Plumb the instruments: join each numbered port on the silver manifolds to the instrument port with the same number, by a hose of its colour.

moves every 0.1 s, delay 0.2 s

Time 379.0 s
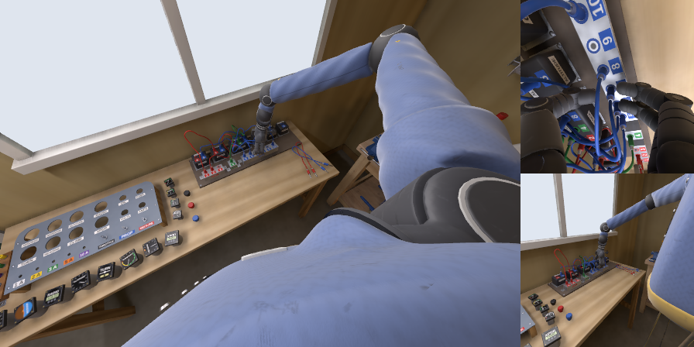C557 R497696429484599506508507401031t500473659i515524660m485529660e597553393 E476557

R500468499e504483500
R500467498
R503467498
R509470496499500499500t500501500
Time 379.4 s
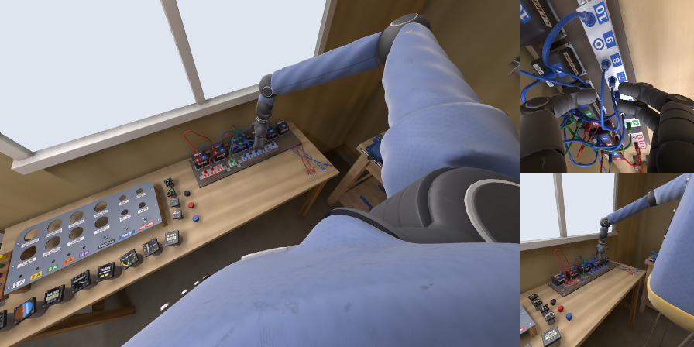C557 R497685430484599506508507401031t500472659i515525660m485526660e599548392 E476557

R519476492498503497500
R525482489498505495500
R518490492499504496500
hold
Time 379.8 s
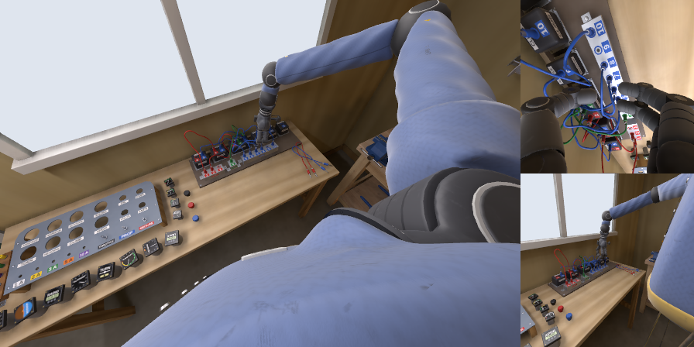C557 R503674427487599505505506400030t500473659i515526660m485526660e605541390 E476557

hold
R498499499499500499500
hold
R500498498
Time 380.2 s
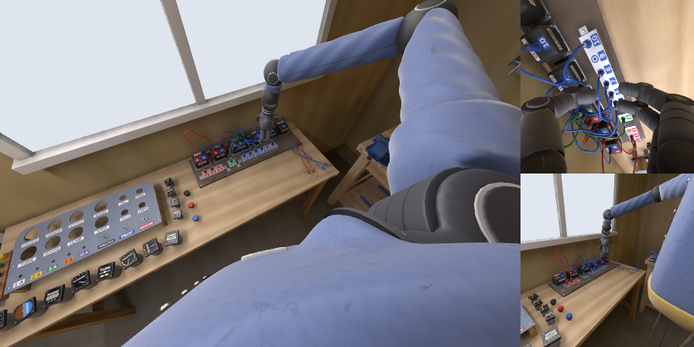C557 R506673426489599505503505400030t500473659i515526660m485526660e607540389 E476557

hold
hold
R510501496500500498500t500505500i500495500m500495500e502499499
R523504493499501496500e507497497
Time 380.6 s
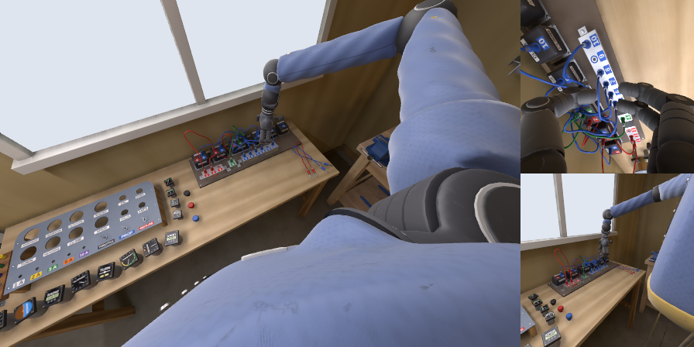C557 R506672426490599504503504400030t500473659i515526660m485526660e606540389 E476557

R538508489499501494500i500495500m500495500
R548510486498501492500t500503500i500496500m500496500
R553512484498501491500t500500499i500498499m500498499
R554512485498502491500t500506496i500494497m500493497
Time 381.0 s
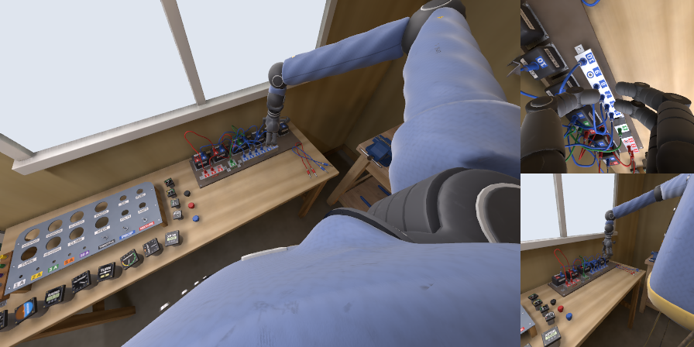C557 R518676423496600503502503400020t500478659i515520660m485521660e610539387 E476557

R553512485497502491500t500501499i500498499m500498499e516503492
R552512485497501491500t500506497i500495498m500495498e514502492
R553511486498501490500t500498502i500502502m500502502e514502492
R553512485498502490500t500498502e516506491
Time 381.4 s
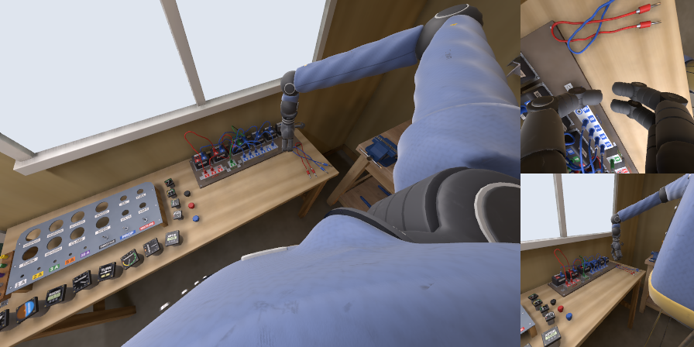C557 R541683417508600499500499400012t500481657i515516658m485516658e619542383 E476557

R553509486497502491500e514504492
R553512485497502491500
R553513485497502490500
R552513485497502490500
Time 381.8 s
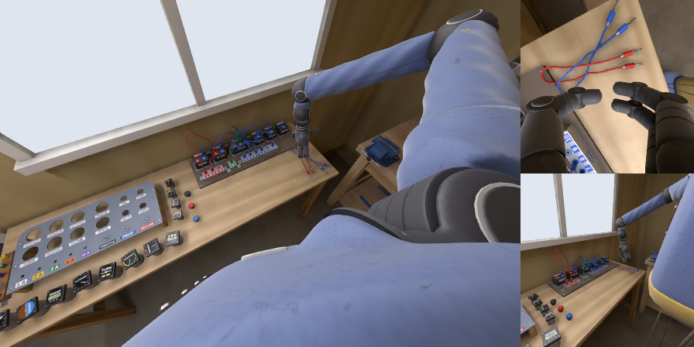C557 R564689412520598495497495400015t500480658i515518660m485518660e626544379 E476557

R552511486498502491500
R551514486498501491500e509506494
R541526488498501493500
R528536492498501495500
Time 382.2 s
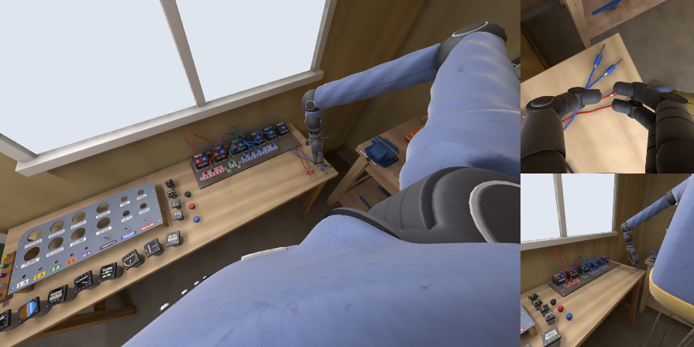C557 R587696406532594490494492401015t500480658i515518660m485518660e632547375 E476557

R514535495e493525505
R503525498e496524502
R499512498501500499500e499517500
hold
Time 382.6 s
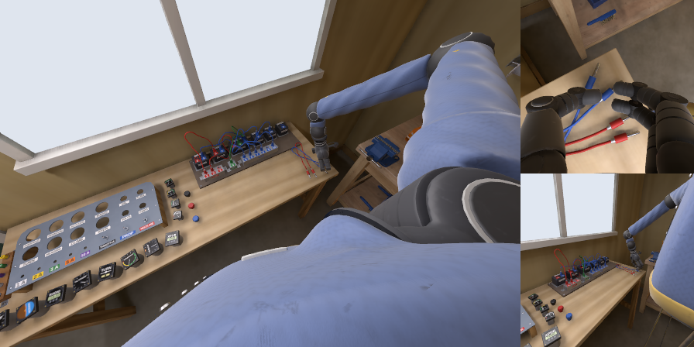C557 R597707403538592487492490401015t500480658i515518660m485518660e631551375 E476557

hold
hold
hold
R499501499502503500500
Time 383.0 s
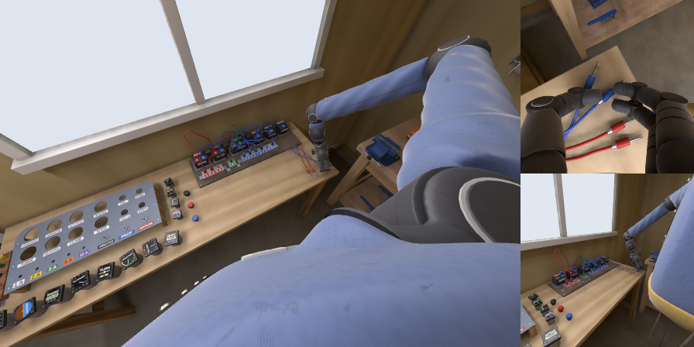C557 R597708403539591488492490401015t500480658i515518660m485518660e631554375 E476557

R499503499504506500500
R499504498504506500500
R499504498
R499504498
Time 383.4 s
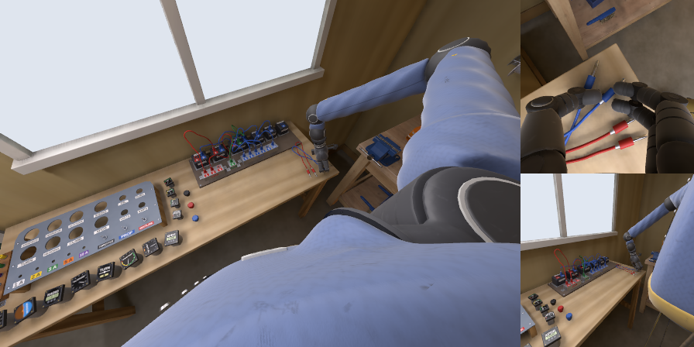C557 R597710403538592489487494401015t500480658i515518660m485518660e632555375 E476557

R499503499
R499503499
R499503499
R499503499
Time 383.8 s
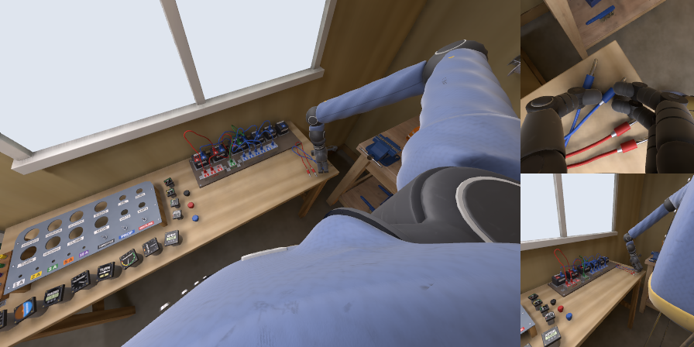C557 R597712403538592489485495401015t500480658i515518660m485518660e631556375 E476557

R500498499
hold
hold
R500498498
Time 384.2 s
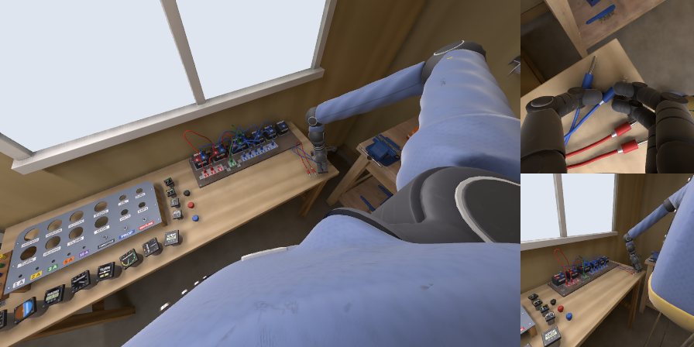C557 R597713403538592490485495401015t500480658i515518660m485518660e631557376 E476557

hold
hold
hold
hold
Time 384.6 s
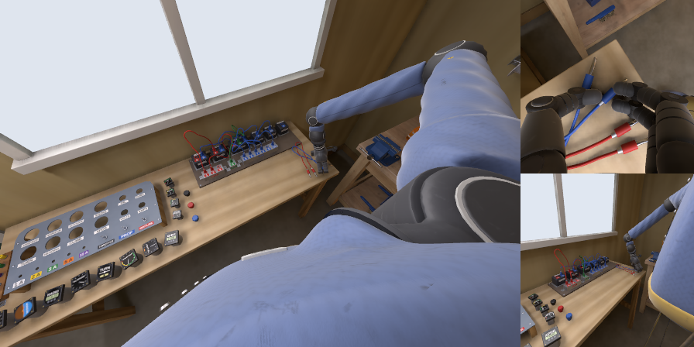C557 R597712403538592489485495401015t500480658i515518660m485518660e631556375 E476557

hold
hold
Rt500506500i500495500m500495500
R499498500
Ri500495500m500495500
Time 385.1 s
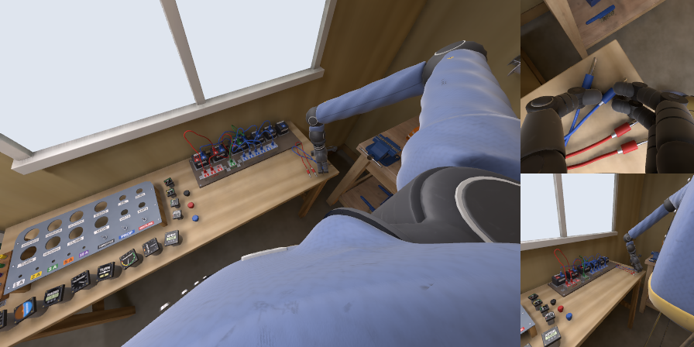C557 R597712403538592489485495401015t500480658i515518660m485518660e631556375 E476557

R500499500t500499500i500495500m500500499
Rt500498500i500495500
R500499499i500495500
R500499499t500501499i500500499m500498499
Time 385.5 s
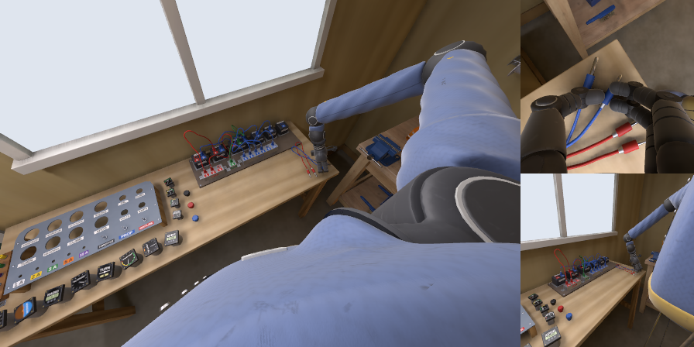C557 R597712404538592489485495401006t500484659i515511660m485515660e631556375 E476557

R500500499t500506498i500498498m500495499
Rt500509496i500496497m500492497
Ri500495497
Rt500508496i500496498m500491496
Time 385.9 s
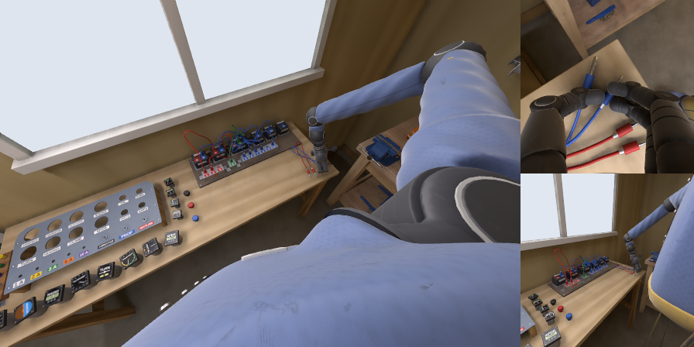C557 R597713404538592489485495401003t500485658i515508659m485514660e631557375 E476557

Ri500498500m500490496
hold
Rt500508496m500489496
hold
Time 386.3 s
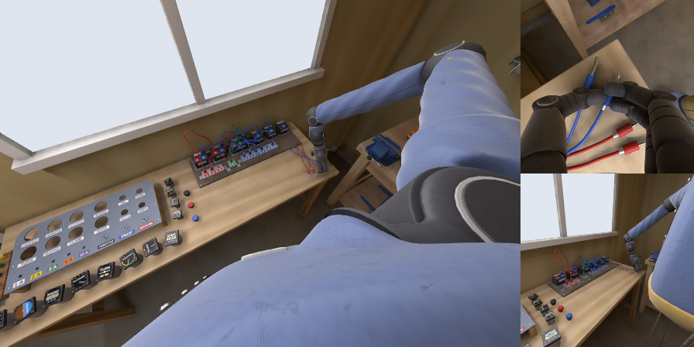C557 R597713404538592489485495401000t500487658i515504657m485514660e631557375 E476557

hold
hold
R500487498500499501500
R499472499501499503500
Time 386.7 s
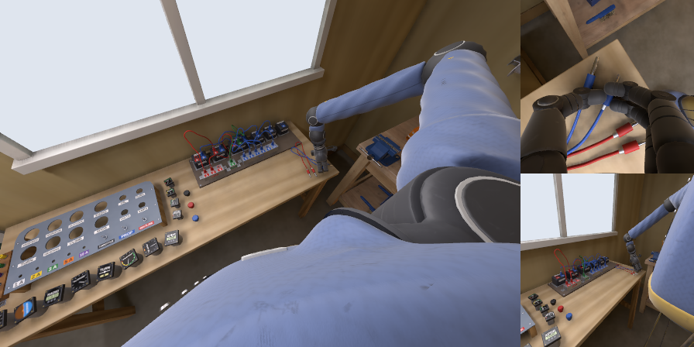C557 R597713404537592489485495401000t500487658i515504657m485514660e631557375 E476557

R492455501503498506500t500508495i500500501m500488494
R483448502505496510500
R466454506506495514500e529483476
R452467509507495516500e520489484
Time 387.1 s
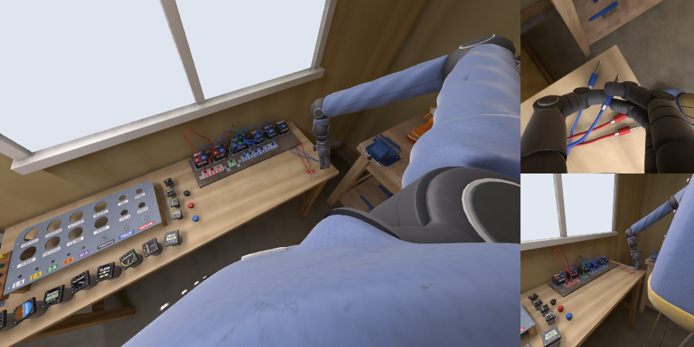C557 R595700404531595493488496401000t500488659i515504658m485514661e639552370 E476557

R443474513507494518500e513493487
R443476513507494519500
R443476513507494519500
R443477513507494520500t500508494i500501501m500488492
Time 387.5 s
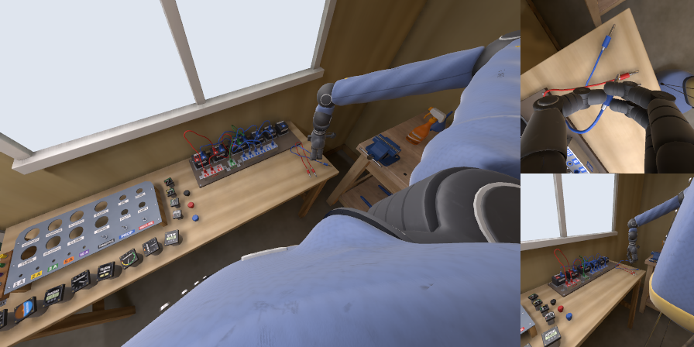C557 R574687409509600504496505400000t500488659i515504658m485514661e648546362 E476557

R442482517506495520500
R442487522506495520500e501504500
R442492525506495521500e496506503
R442494527506495521500e495508505
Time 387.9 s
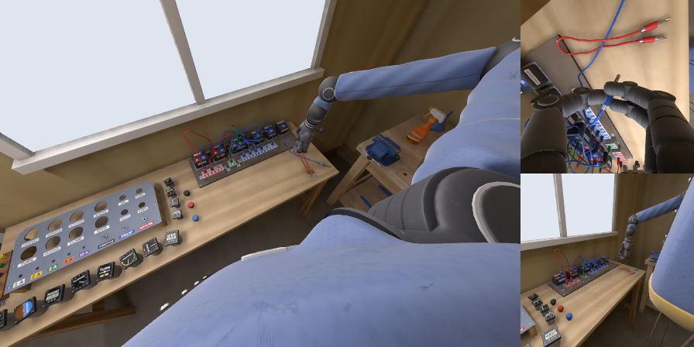C557 R550679417482597513502513401000t500488659i515504658m485514661e651546359 E476557

R442495527506495521500i500502503m500487493
R444497527505495520500
R452512527504496517500
R463528526503498513500
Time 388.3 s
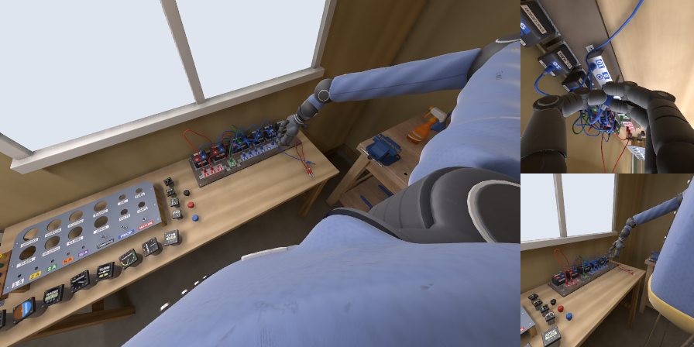C557 R525676428455588517504521402000t500488658i515504658m485514661e648548363 E476557

R477532520
R489526512502500503500t500509495i500496497m500489495e483514512
R496514504
R499505499
